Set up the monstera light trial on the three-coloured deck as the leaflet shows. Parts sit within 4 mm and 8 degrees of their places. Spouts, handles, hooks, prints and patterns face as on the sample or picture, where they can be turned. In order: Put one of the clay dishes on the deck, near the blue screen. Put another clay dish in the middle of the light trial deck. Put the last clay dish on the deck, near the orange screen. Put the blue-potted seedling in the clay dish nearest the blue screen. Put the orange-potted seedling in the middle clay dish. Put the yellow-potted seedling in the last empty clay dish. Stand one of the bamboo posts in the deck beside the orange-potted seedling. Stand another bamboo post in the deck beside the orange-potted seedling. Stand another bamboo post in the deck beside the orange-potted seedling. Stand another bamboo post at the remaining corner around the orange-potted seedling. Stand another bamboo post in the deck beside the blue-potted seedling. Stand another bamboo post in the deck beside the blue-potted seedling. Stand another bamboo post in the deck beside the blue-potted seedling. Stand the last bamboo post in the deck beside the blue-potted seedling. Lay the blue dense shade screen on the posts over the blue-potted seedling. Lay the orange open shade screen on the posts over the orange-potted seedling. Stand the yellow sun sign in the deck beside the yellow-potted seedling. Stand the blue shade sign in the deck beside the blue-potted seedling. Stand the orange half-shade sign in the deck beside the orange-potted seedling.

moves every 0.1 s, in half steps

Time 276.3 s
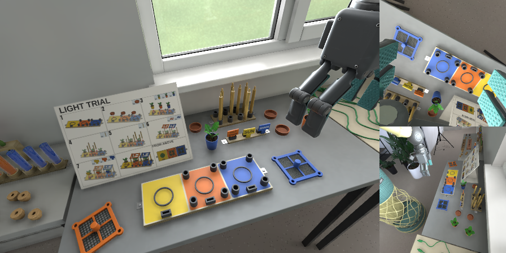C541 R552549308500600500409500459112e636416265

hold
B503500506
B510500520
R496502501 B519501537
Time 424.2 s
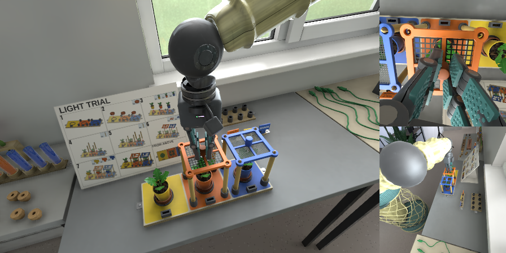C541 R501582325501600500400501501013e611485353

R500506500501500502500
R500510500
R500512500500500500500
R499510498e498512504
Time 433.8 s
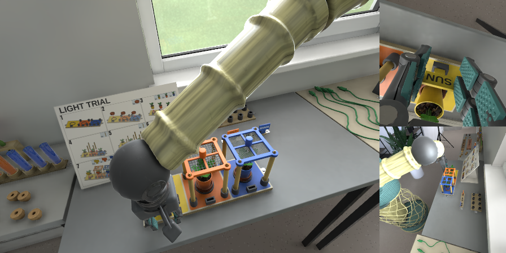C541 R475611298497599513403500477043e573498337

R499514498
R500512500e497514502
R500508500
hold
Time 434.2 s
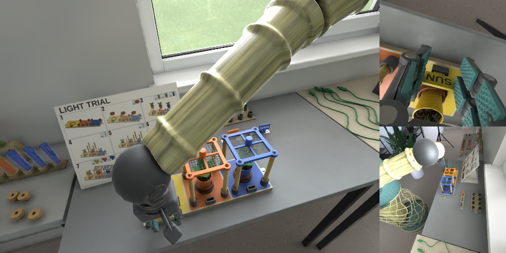C541 R475613298497599513403500477043e573500338

hold
R500500500500500500509
hold
hold
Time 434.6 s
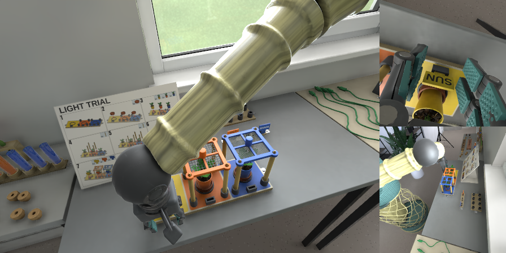C541 R475613298497599513403500477052e573500338

hold
R501496497
R499480496
R501460494
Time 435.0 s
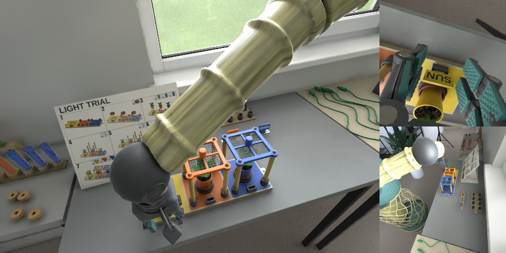C541 R475612298497599513403500477052e573499337

R504430492e516460499
R509406492e524450501
R517394496e534440501
R523392502e541442504
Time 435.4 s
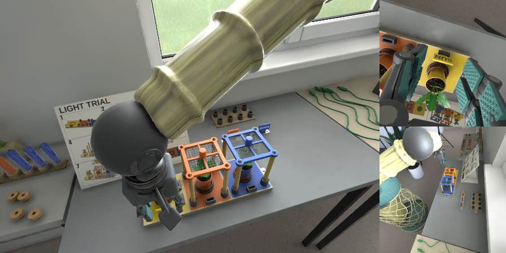C541 R477593297496599514403500477052e579488337

R534398511e552444509
R545404525e565446515
R561422539499502498500e578456523
R572440551e588468531
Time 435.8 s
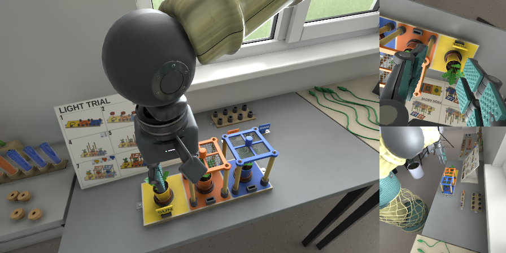C541 R489571303496599514403500477052e593476341

R579464561e592480535
R583482567e595492535
R585500571e598504536
R583510572e597510534
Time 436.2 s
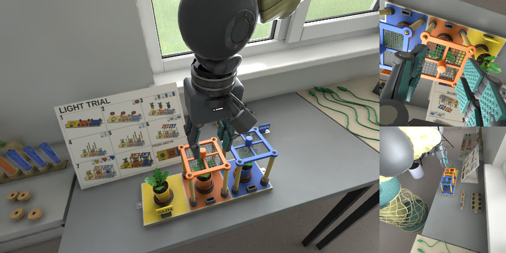C541 R504568316496599513403499477052e614474349

R583516572e595514531
R581516571502502499500e591514526
R583516572e594516522
R582516570499502498500e594520519
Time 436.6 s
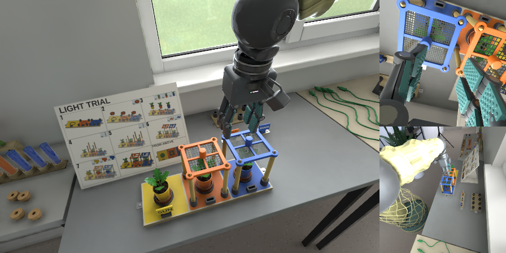C541 R525572334496599514402499478052e635477355

R581516571e592522516
R581518571e591522511
R580520570e589526508
R580526570e585532506
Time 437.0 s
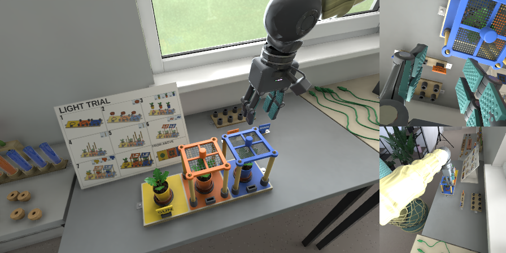C541 R542576349497599513402499478052e656483358

R575534570e579532503
R573546567e573534502
R565558562502502499500e560540504
R556568556e544542505
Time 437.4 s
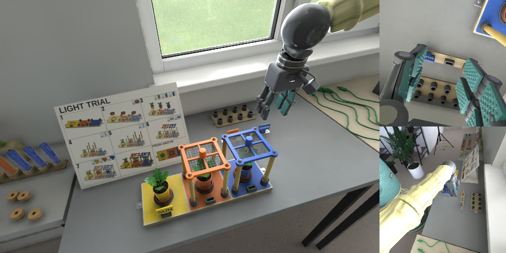C541 R557587364497599513402500479052e672491359

R540580546e526542507
R526582536e506538508
R512564521e498530508
R503542508
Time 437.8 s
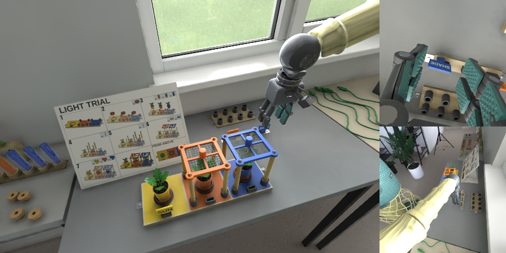C541 R562603371497599513402500479052e675499360

R500518500
R499504498
hold
hold
R498510501
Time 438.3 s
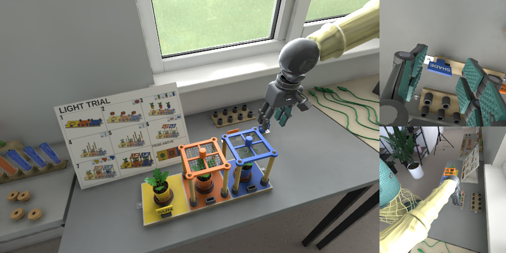C541 R562604371497599513402500479052e675500361

R498520504500502500500
R497532507
R497536507
R498530504
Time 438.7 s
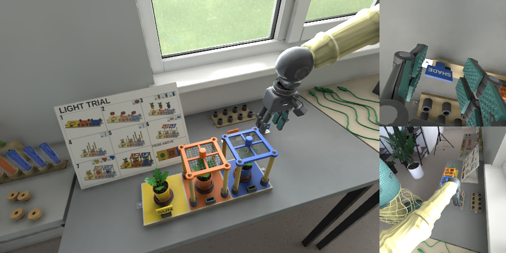C541 R562610372497599513402500480052e672502362

R498520501
R500510500
hold
hold
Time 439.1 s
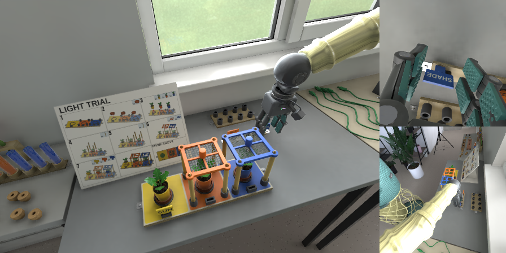C541 R562614373497599513402500480052e671503362

hold
R499500498500500500489
hold
hold
hold
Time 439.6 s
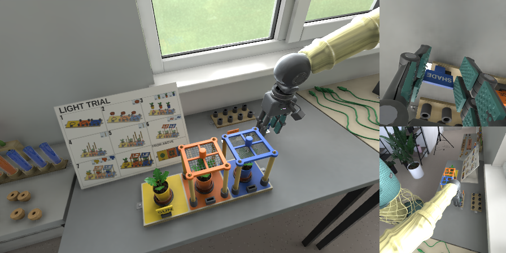C541 R562614373497599513402500480043e671503362

R499490498
R499476498e508496497
R499454498e516488495
R498434494e516478492
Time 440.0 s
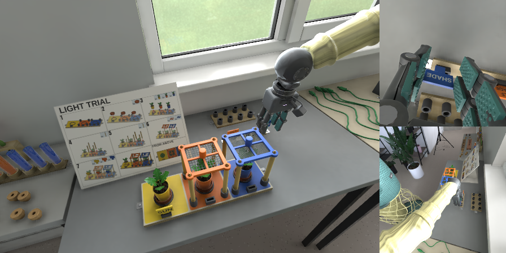C541 R562609372497599513402500480043e673502361

R494418480e512468490
R487410463e507462488
R482410444e499456488
R480418429499498498500e491456489
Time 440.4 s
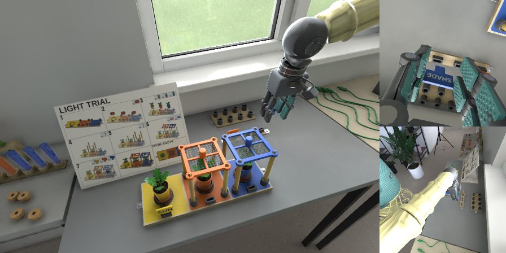C541 R560590365497599514402500480043e675494359

R475430418e482456490
R472444411e471462493
R470452404e462462494
R468460401500498500500e458464494
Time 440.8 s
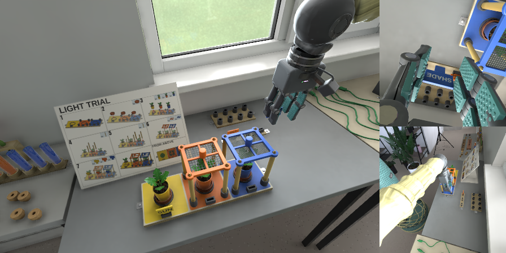C541 R554577346497599514402500479043e670485357

R467466399e450464493
R468472397e445464493
R466484398497498499500e435466493
R463498397e423472493
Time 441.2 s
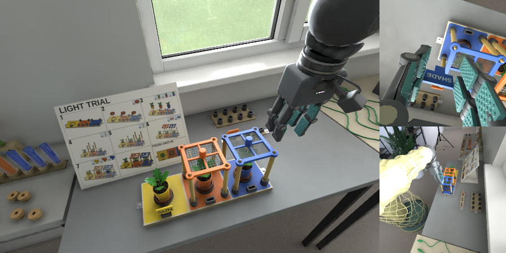C541 R548571324497599514402500478043e657477355

R461524408e414488497
R458556429e410508502
R465584458498498501500e419528508
R472600487e435546514
